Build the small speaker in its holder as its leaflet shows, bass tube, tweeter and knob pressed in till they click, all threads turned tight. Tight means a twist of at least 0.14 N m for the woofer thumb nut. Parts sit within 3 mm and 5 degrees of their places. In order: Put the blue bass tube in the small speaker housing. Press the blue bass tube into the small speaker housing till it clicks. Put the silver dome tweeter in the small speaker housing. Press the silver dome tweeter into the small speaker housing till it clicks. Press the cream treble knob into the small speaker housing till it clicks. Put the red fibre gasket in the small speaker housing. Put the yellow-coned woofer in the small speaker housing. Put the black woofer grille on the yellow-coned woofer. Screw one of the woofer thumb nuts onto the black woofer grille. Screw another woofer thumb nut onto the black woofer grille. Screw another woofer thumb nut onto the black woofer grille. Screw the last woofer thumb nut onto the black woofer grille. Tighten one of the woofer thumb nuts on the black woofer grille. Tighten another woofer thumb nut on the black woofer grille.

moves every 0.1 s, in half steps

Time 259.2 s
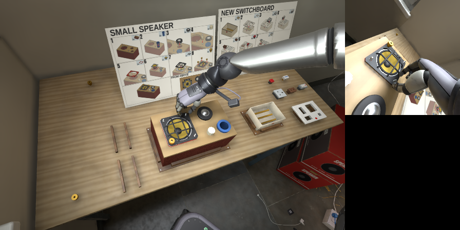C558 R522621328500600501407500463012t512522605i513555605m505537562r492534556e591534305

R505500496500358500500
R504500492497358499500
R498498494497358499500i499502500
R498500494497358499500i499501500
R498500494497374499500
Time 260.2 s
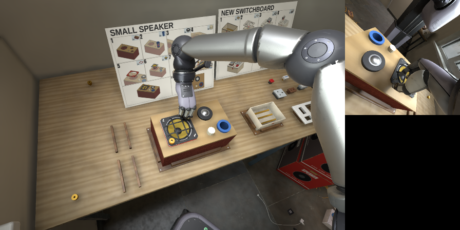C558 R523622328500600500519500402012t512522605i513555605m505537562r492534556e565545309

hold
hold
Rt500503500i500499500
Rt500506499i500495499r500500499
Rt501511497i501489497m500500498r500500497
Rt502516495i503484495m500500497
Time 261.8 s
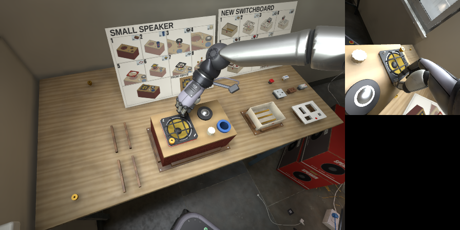C558 R523622328501600500418501442005t513527605i513552606m505537562r492534555e588539308

R497498497499642503500
R499498498499642503500
R500496500500644500500
R503496501500644500500
R503498501502644499500
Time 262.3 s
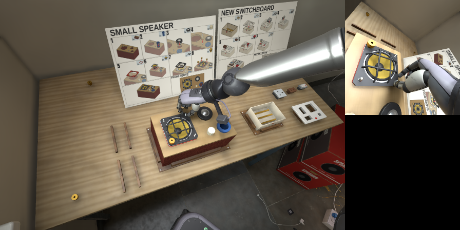C558 R522621328500600498408501539005t513527605i513552606m505537562r492534555e589523299

R503500501502642499500e363426439
R504500501504640499500
R504500499504632499500
R503500497503624497500e319480400
R499500496502610499500
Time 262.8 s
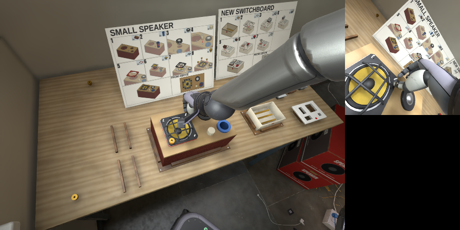C558 R524622328501600499478501598005t513527605i513552606m505537562r492534555e558512283

R495498498503596501500e365514411
R492498496503584501500e431516462
R495500498501586502500e486518514
R499500496498604501500
R502502495498624501500
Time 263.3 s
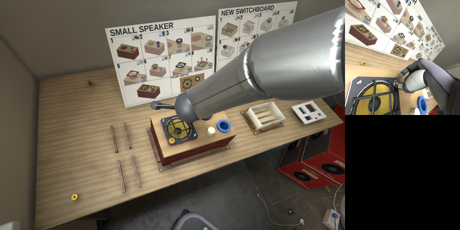C558 R523621329499600501544499590005t513527605i513552606m505537562r492534555e543515277

R501502491496636499500
R498502488496624499500
R498500488497584499500
hold
R501498496500516500500
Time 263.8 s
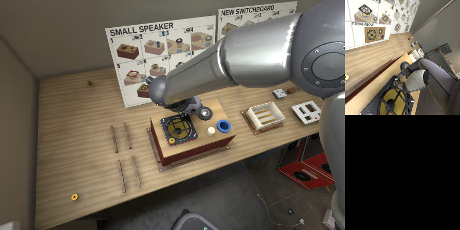C558 R523622328500600500590500545005t513527605i513552606m505537562r492534555e541522284

hold
hold
R500498500500454500500t500498500i500502500e504480482
R502498499500410500500t500495500i500505500
R502496499502374499500
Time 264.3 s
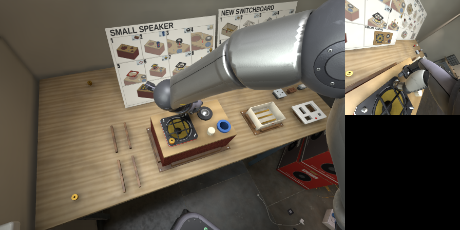C558 R523622329500600500574500567008t513525605i513555605m505537562r492534555e542520283

R501496496502366499500i499503500e511452449
R500498494500376500500
R499498492497394499500e491474452
R501500491497408499500e526480497
R502500493497406497500e586484549
